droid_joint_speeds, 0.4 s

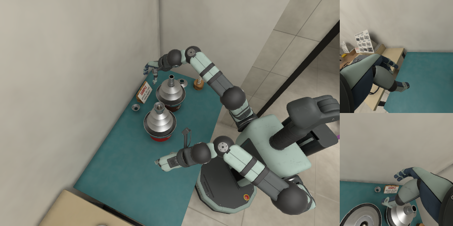R joints 148 -12 -80 84 -54 -34 76, 473 -488 463, 35 9 -93, 23 -97 0, 64, tips 13 0 104, 20 77 105, 5 78 105, -8 34 56. L joints 145 -3 67 72 57 -23 10, 533 -100 411, 5 -37 -93, -99 -11 -1, 32, tips 13 -9 105, 13 -69 106, 6 -37 62, -8 -34 55. Torso joints 630. Base. Camera 599 99 1135, -19 -47 -86, -94 34 2

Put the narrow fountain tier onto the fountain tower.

[-0.07, 0.23, -0.33, 0.32, 0.04, 0.27, -0.43, 0.44, 0.000, 0.015, 0.000, 0.000, -0.006, 0.001, 0.000, -0.010, 0.000, 0.000, 0.000, -0.003, 0.00, 0.00, 0.00, 0.01, 0.00, 0.01, 0.00, 0.61, 0.000, 0.000, 0.000, 0.000, 0.000, 0.000, 0.000, 0.000, 0.000, 0.000, 0.000, 0.000, 0.002, 0.000, 0.000, 0.000]
